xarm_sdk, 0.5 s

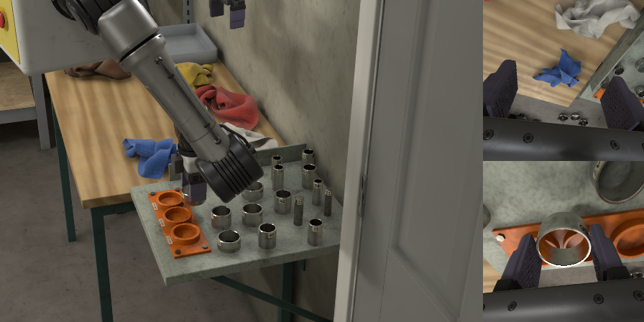R 278 -100 70, 0 1 -100, -20 -98 -1, 55. L 562 239 329, 0 0 -100, 0 -100 0, 94. Camera -450 -1513 1057, 45 74 -50, 86 -51 1
right.set_servo_cartesian([277.8, -99.6, 70.2, -179.5, 0.0, -11.6])
right.set_gripper_position(496)
left.set_servo_cartesian([562.5, 239.4, 328.8, 180.0, 0.0, 0.0])
left.set_gripper_position(850)

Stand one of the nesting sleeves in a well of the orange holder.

right.set_servo_cartesian([227.9, -113.4, 61.4, -179.6, 0.1, -11.5])
right.set_gripper_position(398)
left.set_servo_cartesian([562.6, 239.4, 328.8, 180.0, 0.0, 0.1])
